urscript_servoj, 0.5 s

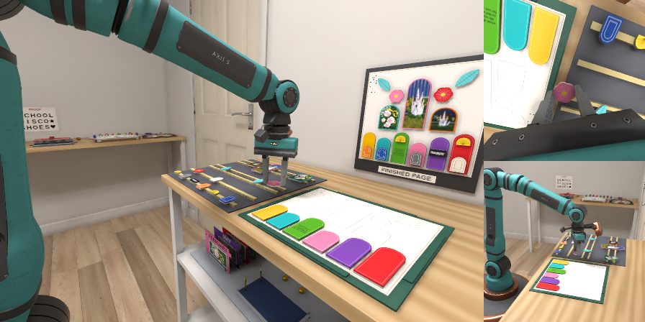R joints 40 -1 112 1 69 -36, 494 -365 53, 0 1 -100, 8 100 1, 38. Base. Camera -111 -457 249, 93 29 -23, 30 -96 1
servoj([0.7052, -0.0139, 1.9479, 0.0112, 1.2118, -0.6338])
rq_move(167)
set_base([0.000, 0.000, 0.0000])

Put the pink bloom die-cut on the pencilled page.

servoj([0.8474, 0.1361, 1.7895, 0.0030, 1.2176, -0.7650])
rq_move(178)
set_base([0.000, 0.000, 0.0003])
